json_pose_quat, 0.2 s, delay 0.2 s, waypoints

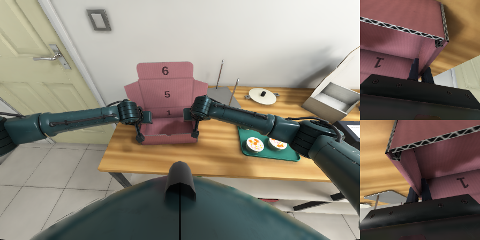R 546 -67 45, 53 3 -85, -6 100 -1, 9. L 527 172 46, 54 3 -84, -6 100 0, 9. Base. Head 0 49. Camera 106 0 534, 66 0 -75, 0 -100 0
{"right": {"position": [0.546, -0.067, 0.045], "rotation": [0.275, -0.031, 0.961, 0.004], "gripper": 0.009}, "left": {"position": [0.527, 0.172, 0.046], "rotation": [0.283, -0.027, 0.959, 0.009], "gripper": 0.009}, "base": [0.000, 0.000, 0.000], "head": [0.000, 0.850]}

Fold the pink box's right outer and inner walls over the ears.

{"right": {"position": [0.548, -0.069, 0.039], "rotation": [0.274, -0.032, 0.961, -0.003], "gripper": 0.008}, "left": {"position": [0.530, 0.172, 0.026], "rotation": [0.278, -0.028, 0.960, 0.006], "gripper": 0.008}, "head": [0.008, 0.847]}
